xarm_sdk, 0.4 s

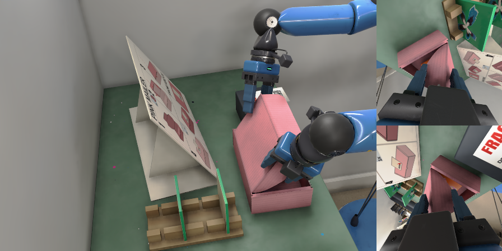R 547 -110 136, 25 49 -84, -77 -43 -48, 53. L 548 118 136, 25 -49 -84, 76 -44 48, 53. Base. Camera 750 745 815, -1 -77 -64, -99 10 -10
right.set_servo_cartesian([546.9, -109.8, 136.2, -150.3, 15.5, -51.9])
right.set_gripper_position(483)
left.set_servo_cartesian([548.3, 118.0, 135.8, 150.2, 15.2, 51.7])
left.set_gripper_position(480)
base.move(0.0, 0.0, 0.0)

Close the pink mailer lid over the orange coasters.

right.set_servo_cartesian([535.0, -116.1, 101.8, -150.3, 15.4, -52.0])
right.set_gripper_position(481)
left.set_servo_cartesian([536.8, 126.3, 103.7, 150.4, 15.2, 51.8])
left.set_gripper_position(478)
